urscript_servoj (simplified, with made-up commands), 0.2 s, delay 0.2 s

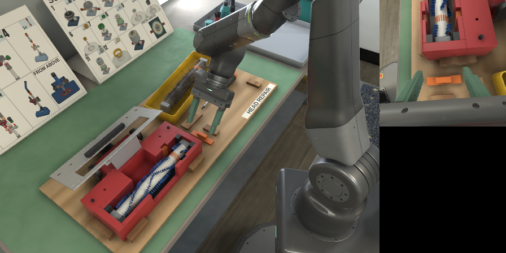R joints 37 31 98 39 65 58, 409 -168 940, 25 52 -82, 90 -44 0, 67. Torso joints 444. Base. Camera 306 434 1600, 15 -66 -74, -98 -19 -3
servoj([0.6427, 0.5419, 1.7037, 0.6730, 1.1322, 1.0136])
rq_move(99)
set_torso([0.444])
set_base([0.000, 0.000, 0.0000])

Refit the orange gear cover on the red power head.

servoj([0.6434, 0.5562, 1.7076, 0.6749, 1.1176, 1.0020])
rq_move(155)
set_base([0.000, 0.000, -0.0001])
